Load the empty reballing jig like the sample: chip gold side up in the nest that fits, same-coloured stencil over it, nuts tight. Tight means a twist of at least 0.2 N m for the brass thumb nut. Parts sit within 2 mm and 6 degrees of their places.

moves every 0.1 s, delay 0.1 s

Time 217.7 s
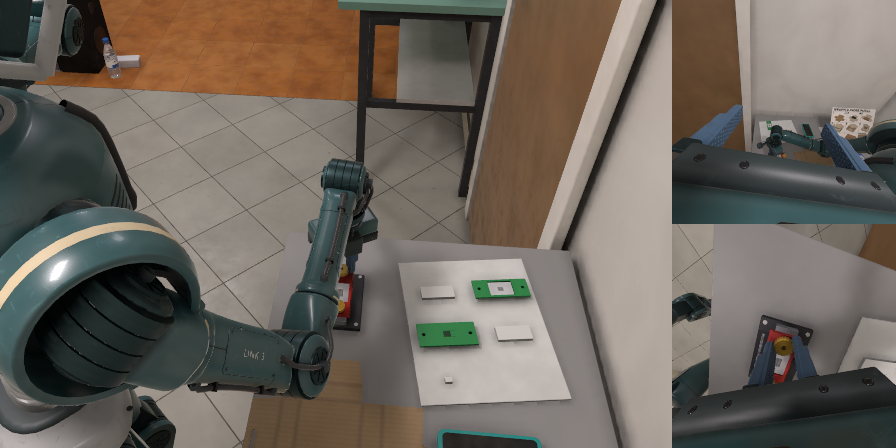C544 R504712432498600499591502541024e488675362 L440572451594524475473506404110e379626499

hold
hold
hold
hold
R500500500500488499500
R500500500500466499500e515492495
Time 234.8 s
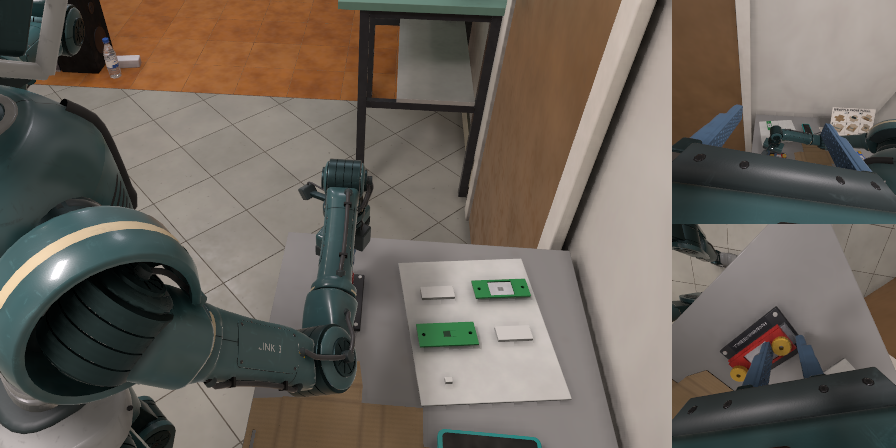C544 R505712432499600499531501595033e497669359 L440572451594524475473505404110e379626499

R499500500501445500500
R499500500500445500500e517486498
R499500500500445500500
R500500500500446500500
R500500500501446500500
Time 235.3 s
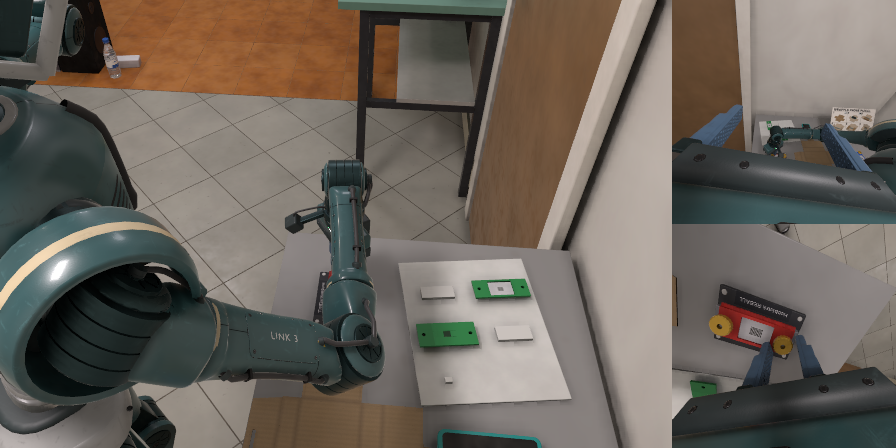C544 R505712432499600499438500578033e505663358 L440572451594524475473505404110e379626499

R500500500501445500500
R500500499500445500500
R500500500500445500500
R500500500501445500500
R500500500501445500500
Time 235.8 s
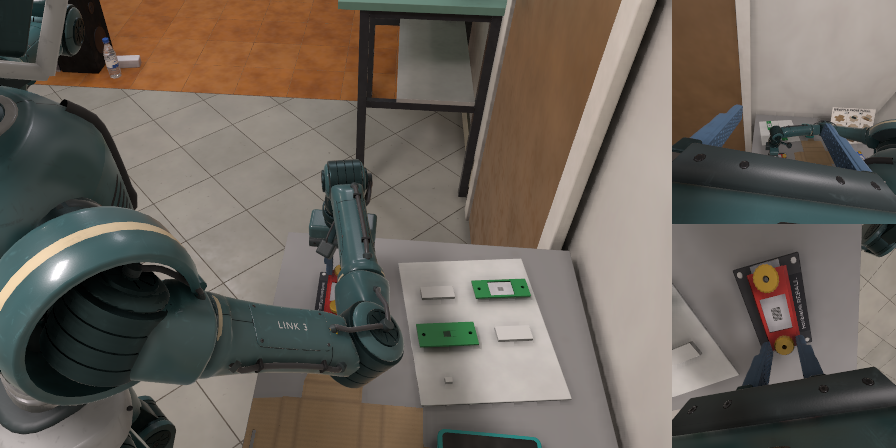C544 R505712432499600500402499481033e510657358 L440572451594524475473505404110e379626499

R500500500501446500500
R500500500501446500500
R500500500500445500500e508486502
R499499500500445500500
R500500500501445500500
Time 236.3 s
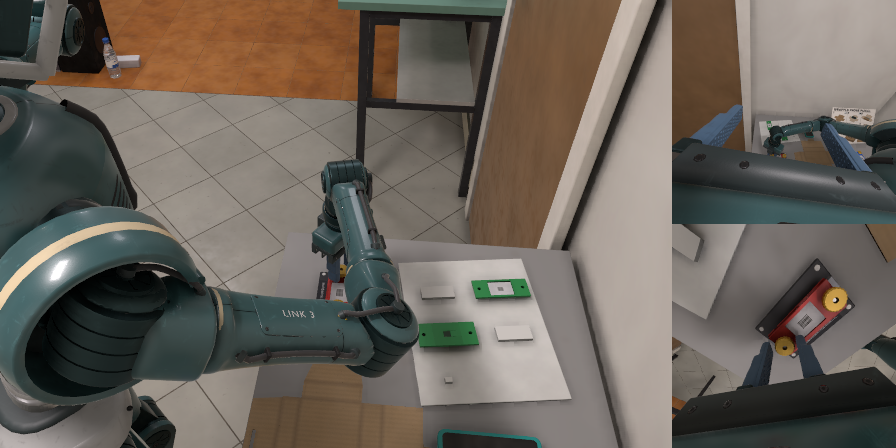C544 R505712432499600499452499412033e514651358 L440572451594524475473505404110e379626499

R500501499501445500500
R500500500501445500500
R499500500501446500500
R500500500501446500500
R500500499501445500500
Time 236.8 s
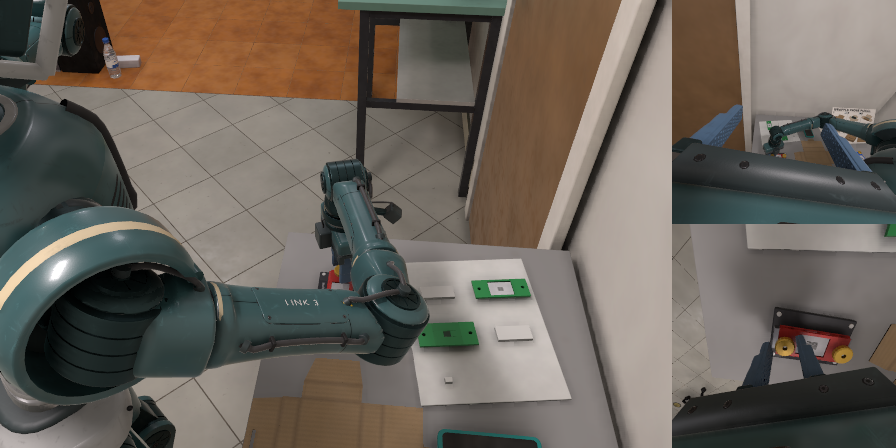C544 R505712432499600499547500412033e516646359 L440572451594524475473505404110e379626499

R500500500501445500500
R500500500501445500500
R500500500501449500500e504489503
R500500500500467500500
R500500500500487500500
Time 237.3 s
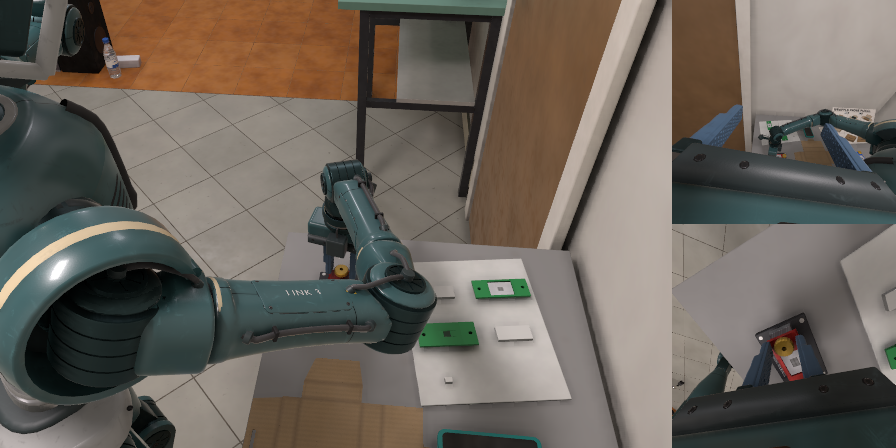C544 R505712432499600499598501479033e518642360 L440572451594524475473505404110e379626499

hold
R500500500500500500478
hold
hold
hold
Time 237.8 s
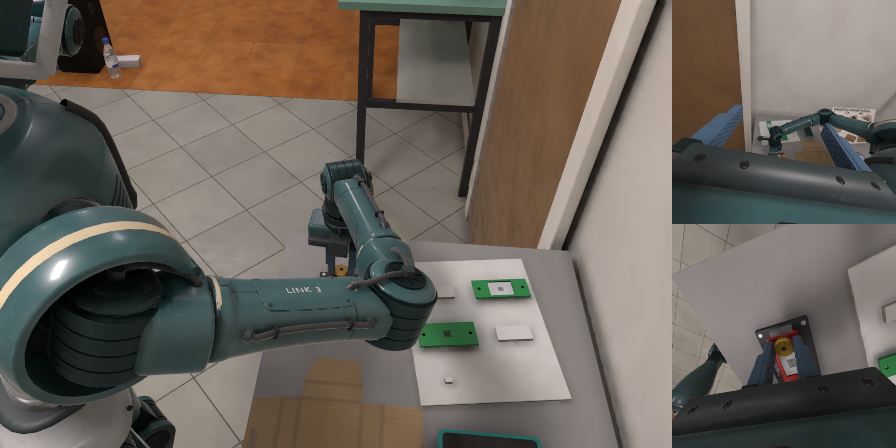C544 R505712432499600499598501481025e518642360 L440572451594524475473505404110e379626498

hold
hold
R500500500500522500500
R500500500500544500500
R500500500499554500500
R500499500499555500500
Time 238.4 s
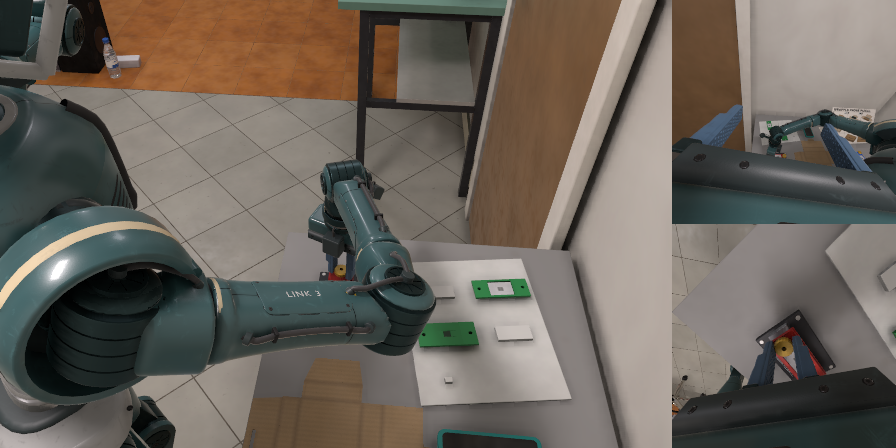C544 R505712432499600500577501437025e517644359 L440572451594524475473505404110e379626499

R500499501499555500500
R500499501499555500500
R500499501499555500500
R500499501499555500500
R500499501499554500500e496507500
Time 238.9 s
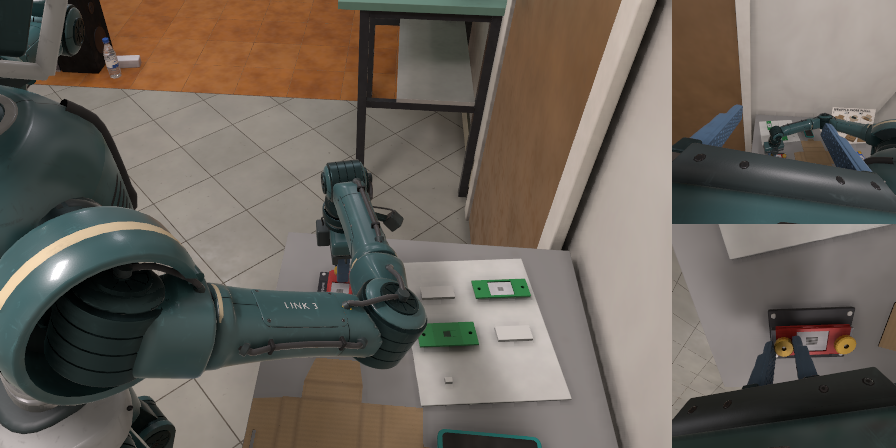C544 R505712432499600499490499401025e515649358 L440572451594524475473505404110e379626498

R500499501500555500500
R500499501500555500500
R500499501499555500500
R500499501499554500500
R501499502499554500500
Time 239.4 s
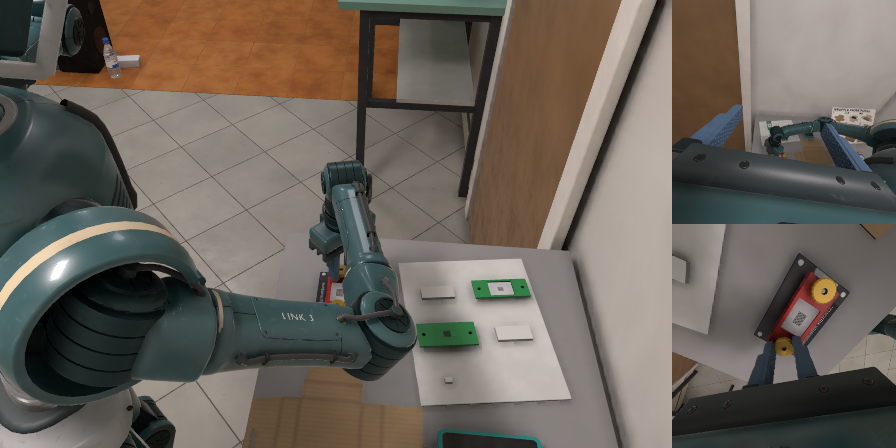C544 R505712432499600499412499453025e512655357 L440572451594524475473505404110e379626499

R501499502500555500500e494509500
R501499502500555500500
R501499502500555500500
R501499502500555500500
R501499502500555500500
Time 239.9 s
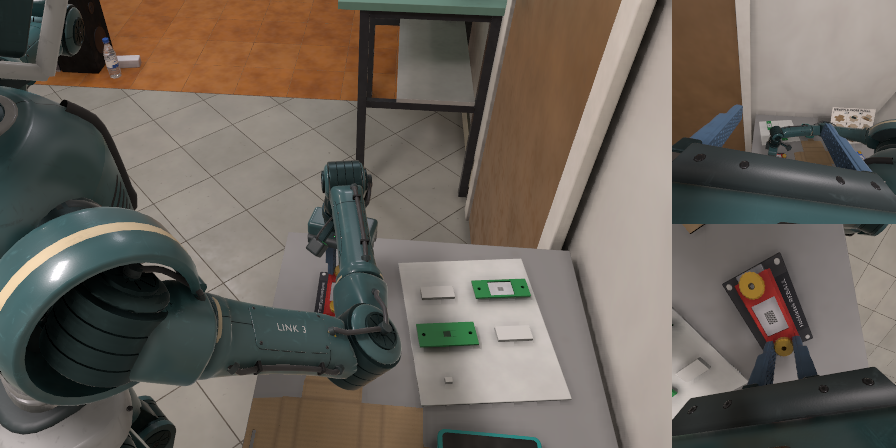C544 R505712432499600499412499548025e507660357 L440572451594524475473505404110e379626499

R501499501500555500500
R501499501500555500500
R501499501500555500500e489509502
R501499501500554500500
R501499502500555500500
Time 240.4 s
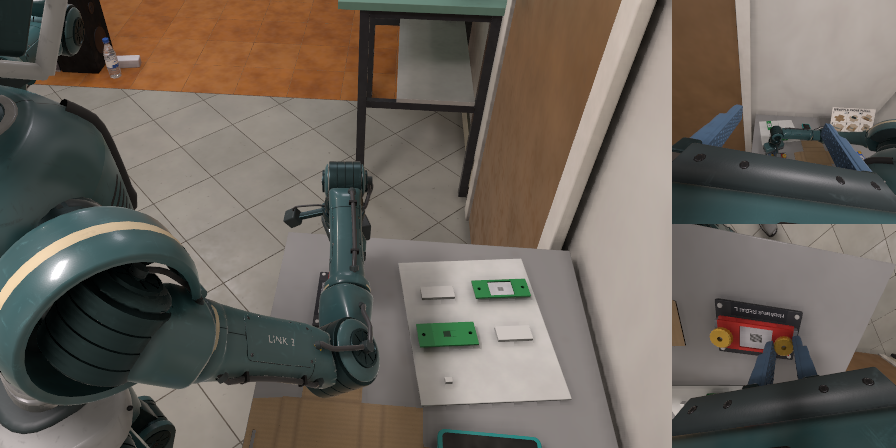C544 R505713432499600499501501600024e501666358 L440572451594524475473505404110e379626498

R501499502499555500500
R502498502499555500500
R502498502500555500500e485510505
R502498502500555499500
R502498503500555499500
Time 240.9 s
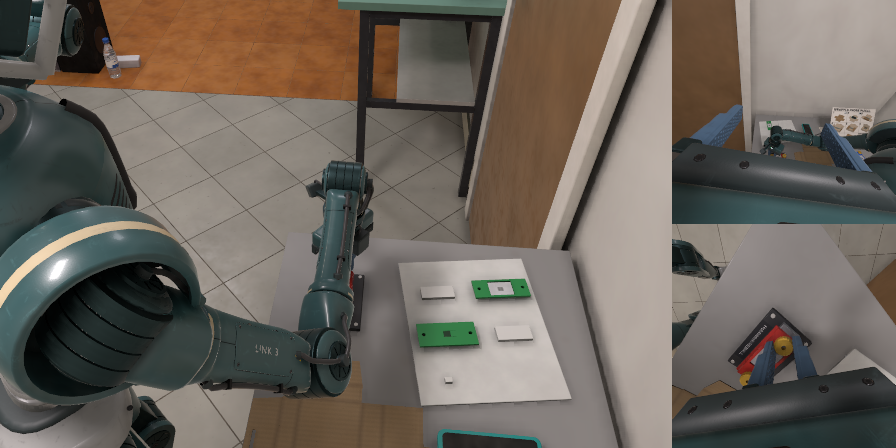C544 R505713432498600499578502562024e492673360 L440572451594524475473506404110e379626499

R503498503500551500500
R503498503500533500500
hold
R503498503501502499500
hold
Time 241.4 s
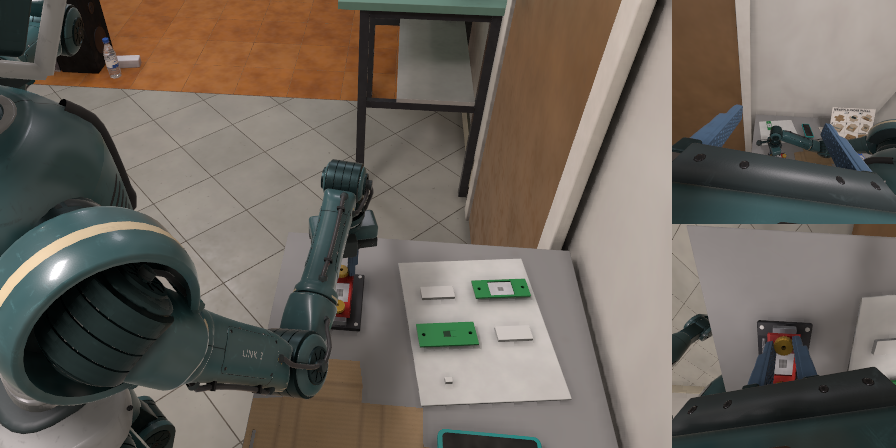C544 R504713431498600498598502518024e487675362 L440572451594524475473506404110e379626499

hold
R503498503501500499515
R503498503501500499509
R502499502501499499500
hold
R500500499500496500500e505499497
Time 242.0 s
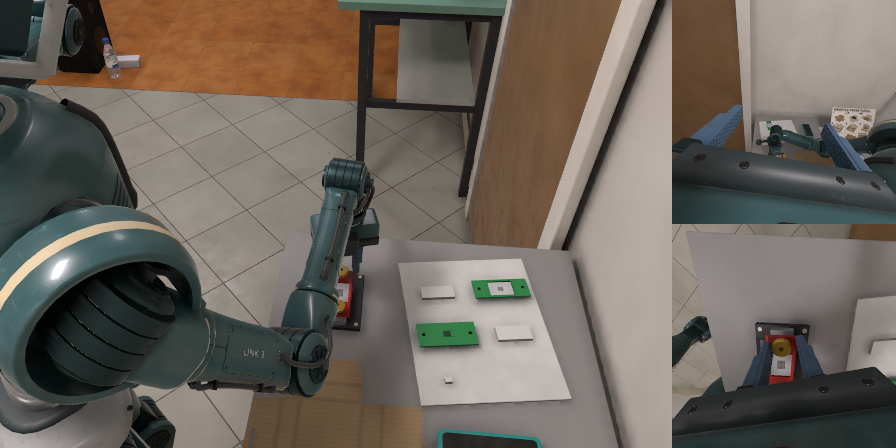C544 R505712432499600499598501518033e487675362 L440572451594524475473505404110e379626499

R500500500500478500500e512495496
R500500500500458500500
R499500500501447500500
R499500500501445500500
R499500500501446500500
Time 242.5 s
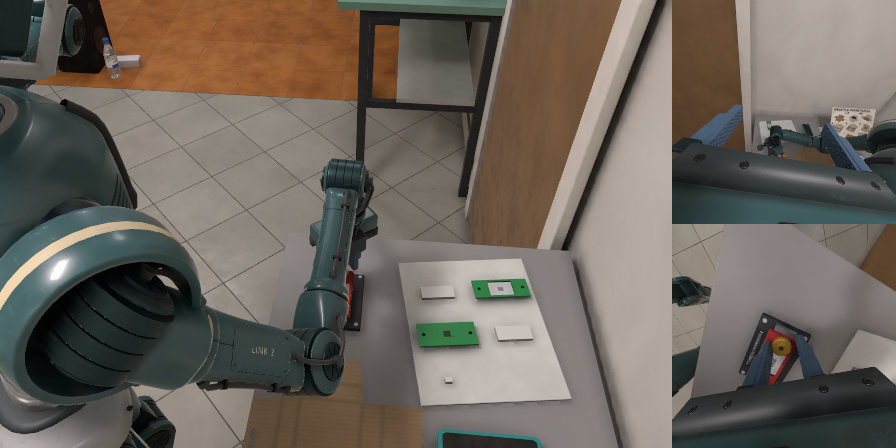C544 R505712432499600499564501577033e494671360 L440572451594524475473505404110e379626499

R500500500500446500500e518487496
R500500500500446500500
R500500500501446500500
R499501500501446500500
R500500499501445500500
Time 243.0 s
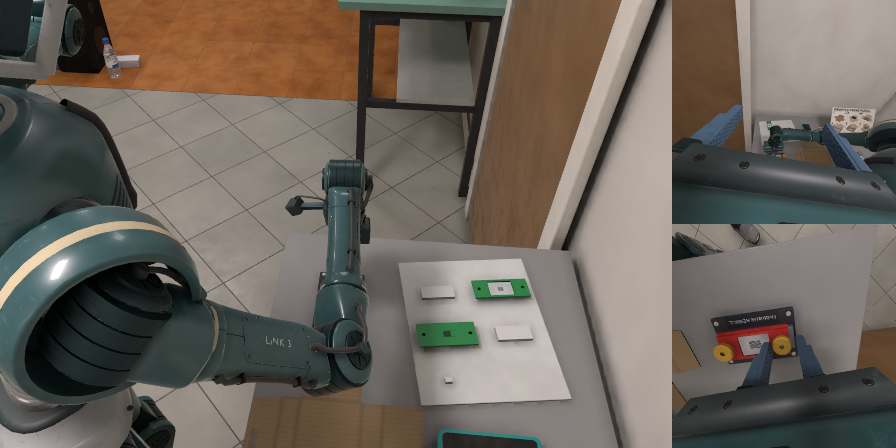C544 R505712432499600500482500598033e503665358 L440572451594524475473505404110e379626499

R500500500500445500500
R500500500500445500500
R500500500501446500500e513486500
R500500500501446500500
R500500500501446500500
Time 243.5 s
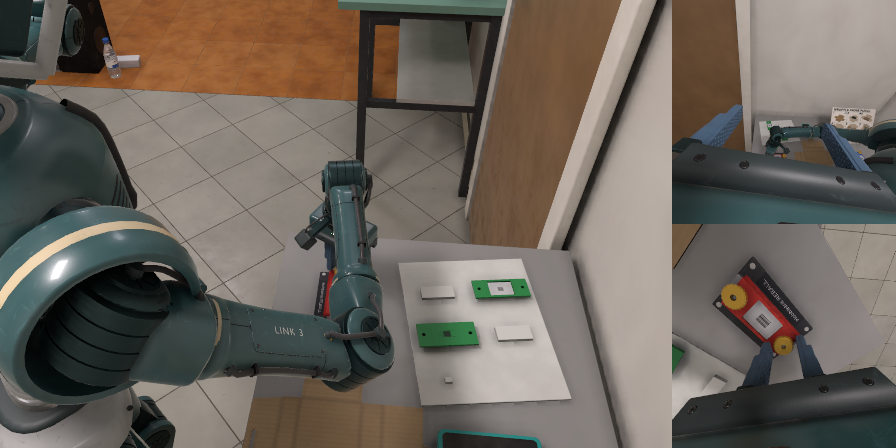C544 R505712432499600500408499539033e509659357 L440572451594524475473505404110e379626498

R499500500500446500500
R500500499500446500500
R500500500501449500500
R500500500501467500500
R500500500500487500500
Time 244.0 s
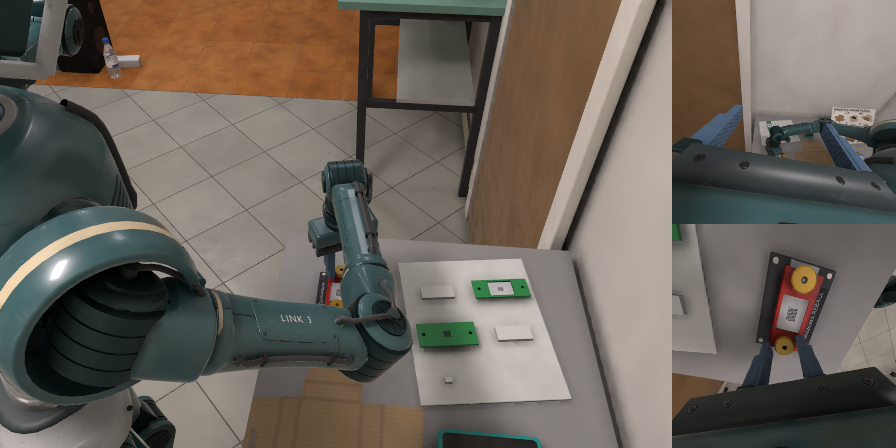C544 R505712432499600500414499450033e512654358 L440572451594524475473505404110e379626499

hold
R500500500500500500478
hold
hold
hold
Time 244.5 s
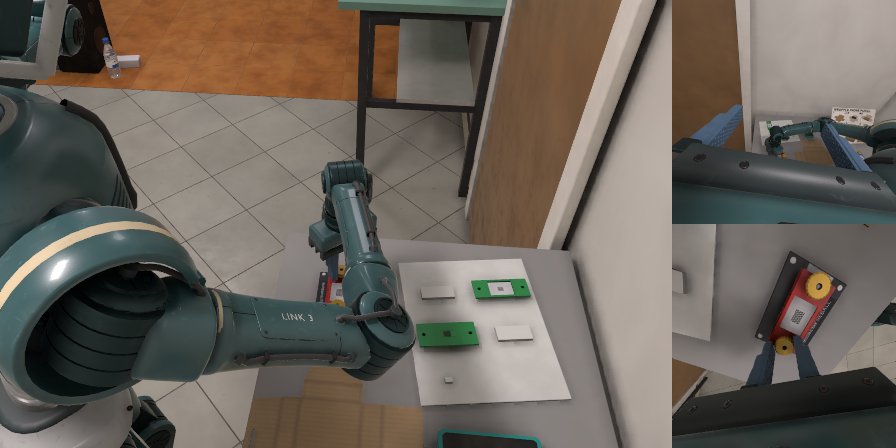C544 R505712432499600499416498445025e512654358 L440572451594524475473506404110e379626499

hold
hold
R501500501500523500500
R501500501500546500500
R501499501499558500500e493509500
R501499501499559500500
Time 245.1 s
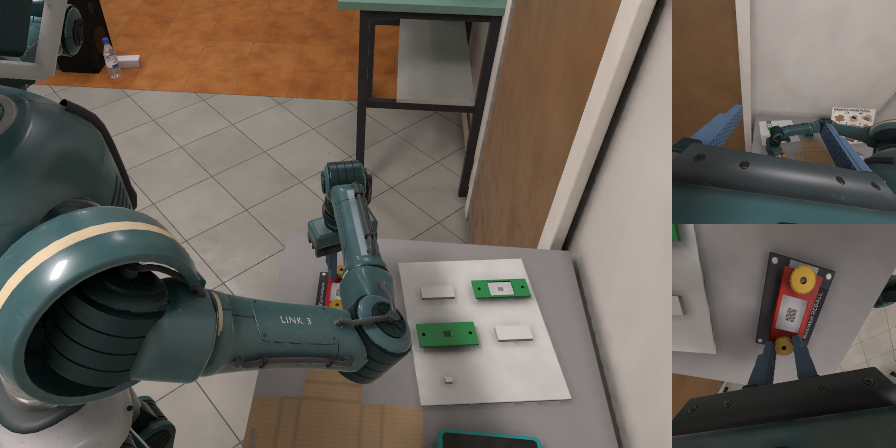C544 R505712432499600500401499483024e510657357 L440572451594524475473506404110e379626499

R501499501499558500500
R501499501500558500500
R501499501500558500500
R501499501500558500500
R501499501500557500500e489511502
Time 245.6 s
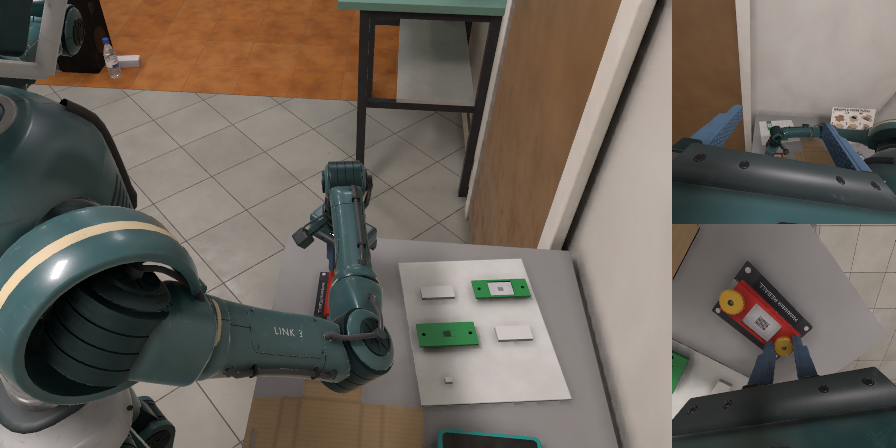C544 R505713432499600499436500577024e505663357 L440572451594524475473505404110e379626498

R501499502500555500500
R501499502500543500500
R501499502500528500500
R501499502500514500500
hold
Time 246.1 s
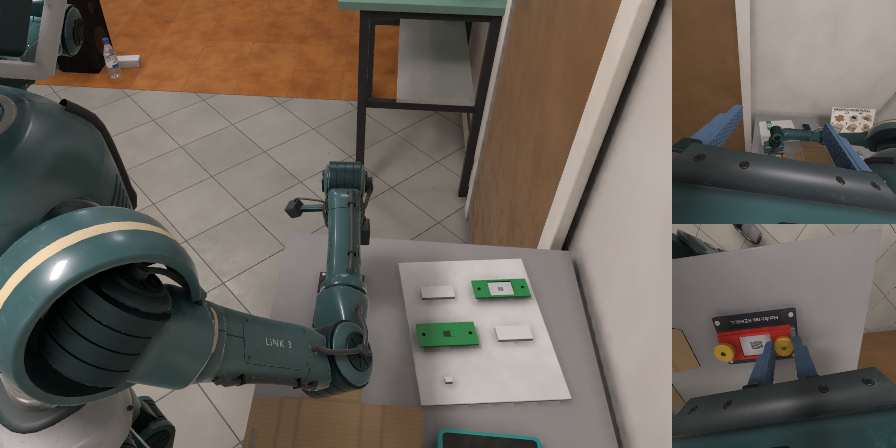C544 R505713432498600499506501600024e500667358 L440572451594524475473506404110e379626498

hold
R501499502500510499500
R501499502500519499500
R501499502501516500500
hold
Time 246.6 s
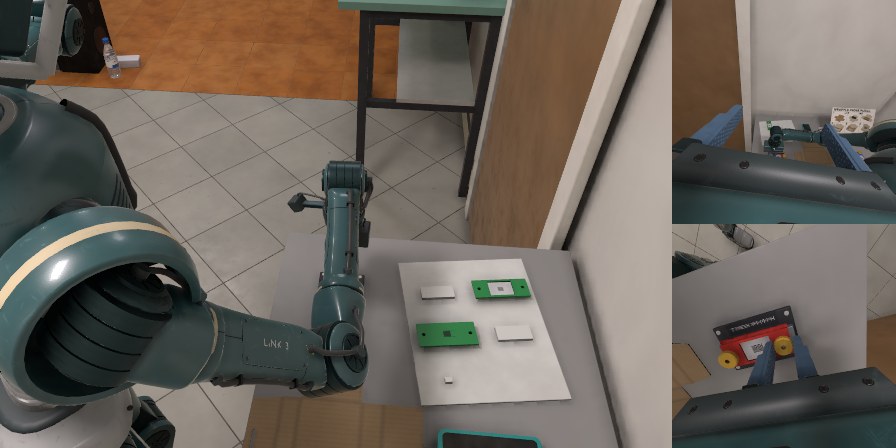C544 R505713432499600498523502597025e499668358 L440572451594524475473506404110e379626498

hold
R500499502501500500515
R500499502501500500509
hold
hold
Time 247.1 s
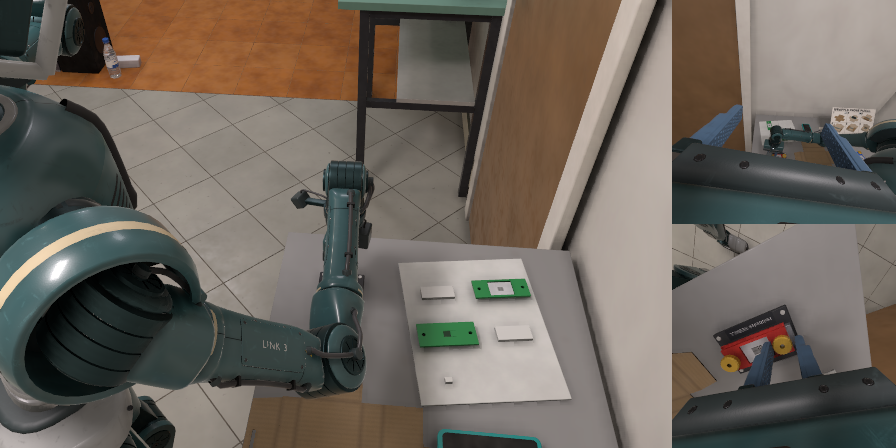C544 R505712432499600500525501597034e499668358 L440572451594524475473505404110e379626499

R499500500500496500500
R499500500500477500500
R500500500500456500500
R500500500500445500500e517486498
R500500500501444500500
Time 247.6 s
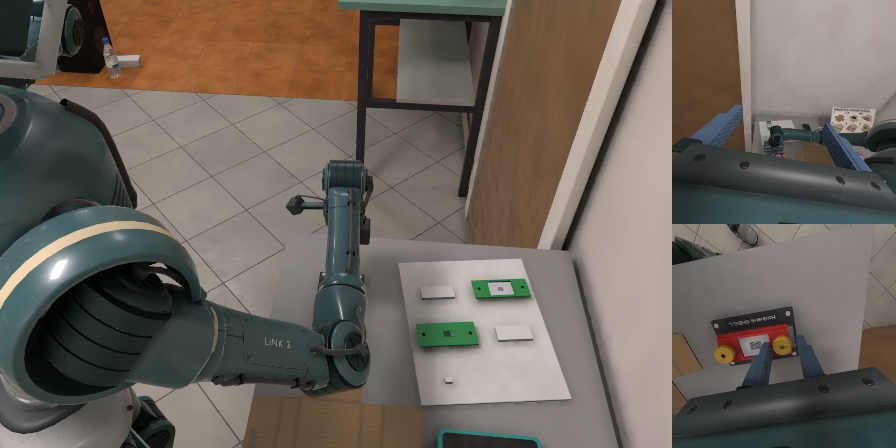C544 R505712432499600499484501599034e503665358 L440572451594524475473505404110e379626499

R500500500501444500500
R499500499501443500500
R499500500501443500500
R500500500501444500500
R500501500500444500500
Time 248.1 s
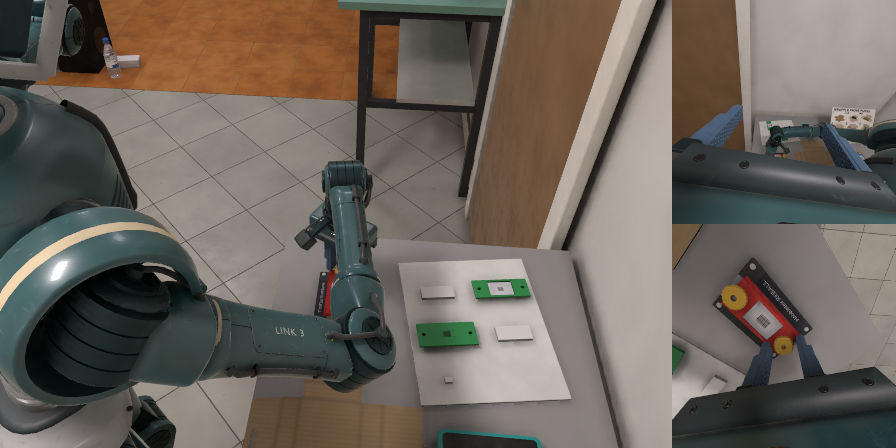C544 R505712432499600500408499539034e509659357 L440572451594524475473505404110e379626499

R500500500500443500500e510485501
R500500500501443500500
R500500500501443500500
R499500499501443500500
R500500500501443500500
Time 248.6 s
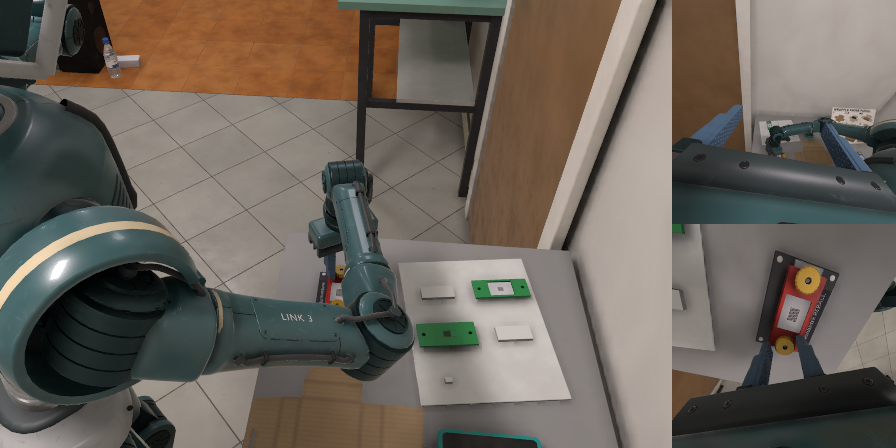C544 R505712432499600499426499433034e513652358 L440572451594524475473505404110e379626499

R500500500501444500500
R500500500501444500500
R500500500501444500500
R500500500501443500500
R500500499501443500500e506488502
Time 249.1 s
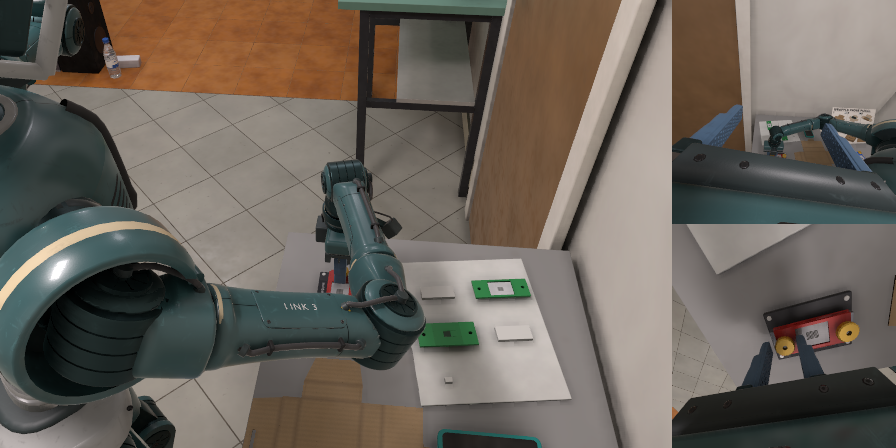C544 R505712432499600499507499400034e516648359 L440572451594524475473505404110e379626499

R500500499501443500500
R500500500501444500500
R499500500501443500500
R500500500501443500500
R500500500501447500500
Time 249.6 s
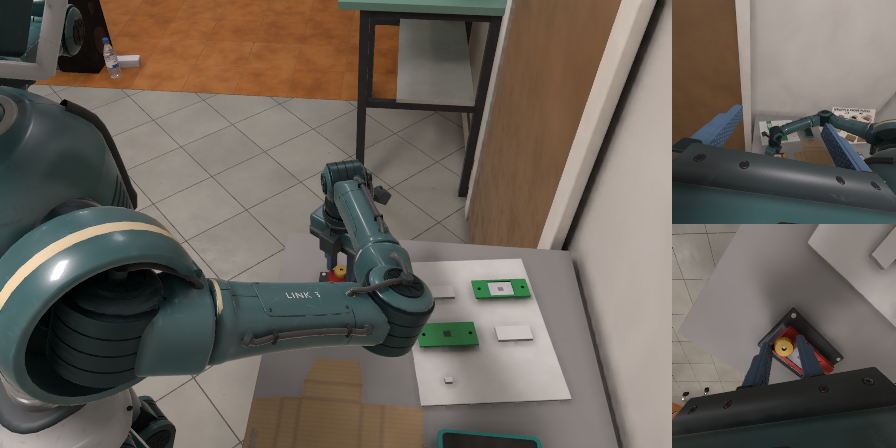C544 R505712432499600499589501454034e518643360 L440572451594524475473505404110e379626499

R500500500501466500500
hold
hold
R500500500500500500478
hold
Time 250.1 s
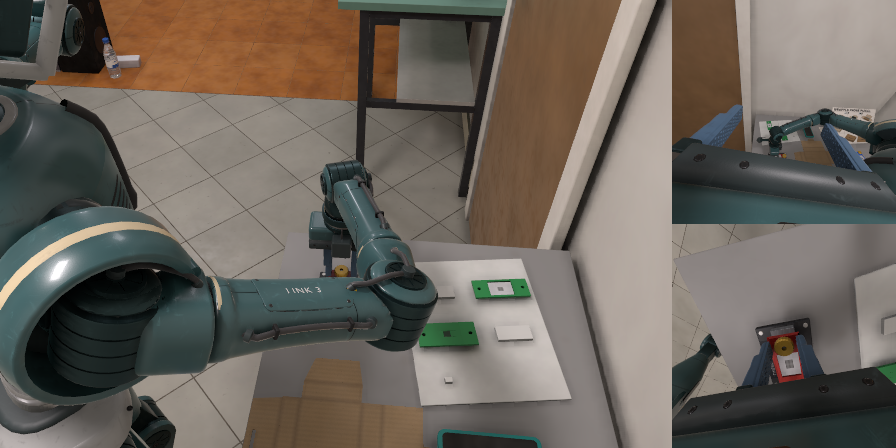C544 R505712432499600500600501493033e518642360 L440572451594524475473505404110e379626499

hold
hold
hold
hold
R500500500500511500500
R500500500499520500500
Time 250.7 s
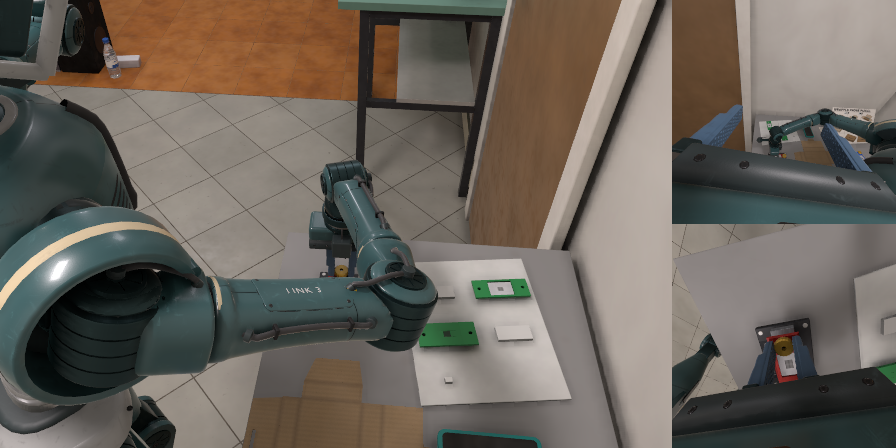C544 R505712432499600500599501489024e518642360 L440572451594524475473505404110e379626499

R500500500499516500500
R500500500500507500500
hold
hold
R500500500499523500500e499501501
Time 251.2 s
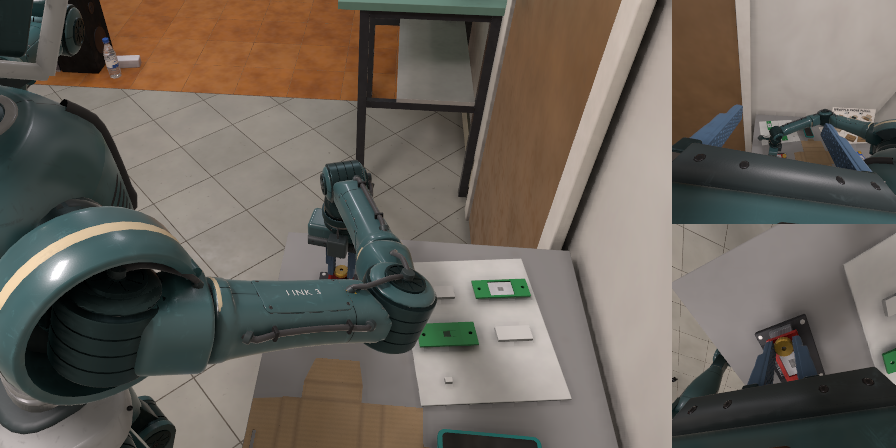C544 R505712432499600500597501475025e518643360 L440572451594524475473505404110e379626499

R500500500499546500500
R500500501499557500500
R500500500500555501500
R500500500500543501500
R499500500500528500500
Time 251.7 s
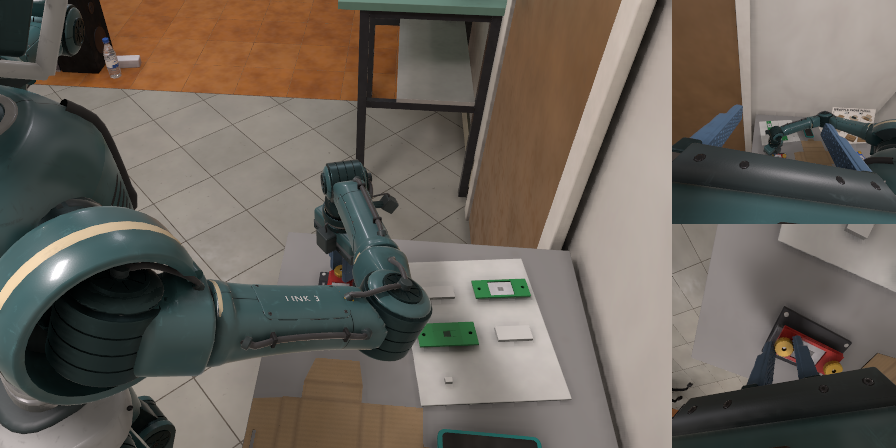C544 R505712432499600500545500411025e516646359 L440572451594524475473505404110e379626499

R500500501500513500500
R500500501500505500500
hold
hold
R500500501500500500515
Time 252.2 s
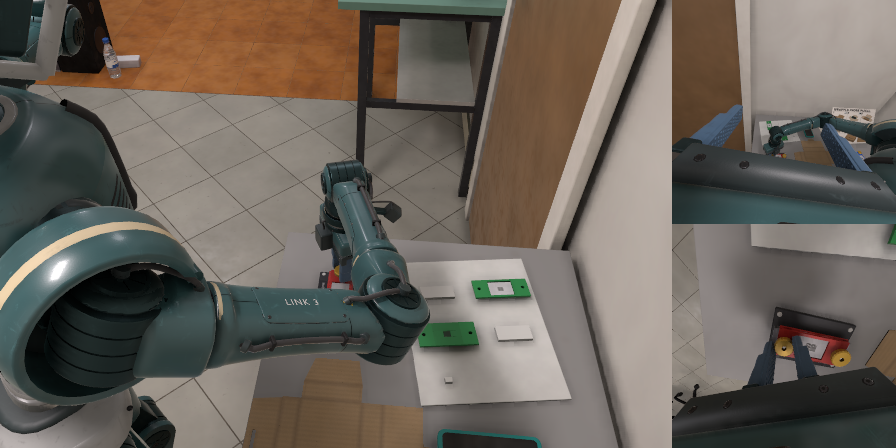C544 R505712432499600499534500406024e516647359 L440572451594524475473506404110e379626498

R500500501500500500511
R500500500
hold
R500498499
R500491499
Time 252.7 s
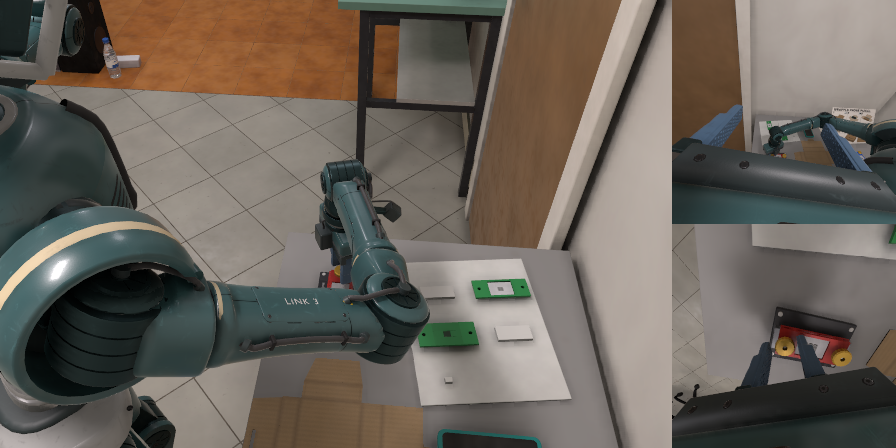C544 R505712432499600499534500406035e516647359 L440572451594524475473505404110e379626499

R500482500500500500524e506489499
R500473500
R500468500
R500466500
R500466500
